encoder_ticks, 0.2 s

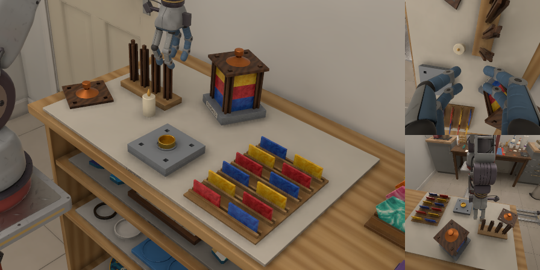R joints -11 39 93 0 48 0, 798 117 1044, 0 0 -100, 98 20 -1, 40, tips 19 -28 147, 18 28 146, -18 28 147, -18 -28 146. Torso joints 534. Camera -44 -733 1624, 62 54 -57, 68 -73 5
1920,2493,3107,2045,2595,2050,40,19,-28,147,18,28,146,-18,28,147,-18,-28,146,534

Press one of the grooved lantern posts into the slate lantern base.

1909,2516,3054,2052,2623,2152,40,19,-28,147,18,28,146,-18,28,147,-18,-28,146,534
